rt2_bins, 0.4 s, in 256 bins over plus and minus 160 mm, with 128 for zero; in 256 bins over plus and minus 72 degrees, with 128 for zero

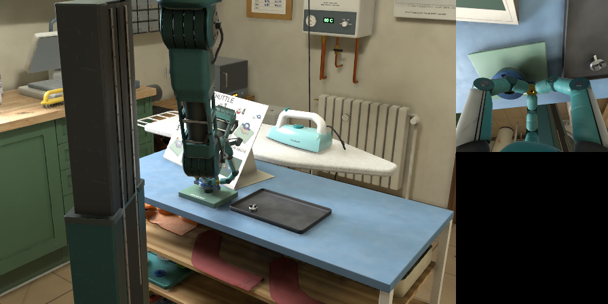R 68 435 59, -1 0 -100, 36 -93 0, 14, tips 0 -15 135, 13 8 135, -13 8 135. Base. Camera 307 -1081 691, -13 94 -32, 99 14 1

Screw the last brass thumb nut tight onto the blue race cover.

0 129 127 127 127 128 171 228 128 119 134 140 134 137 115 136 138 128 128 128
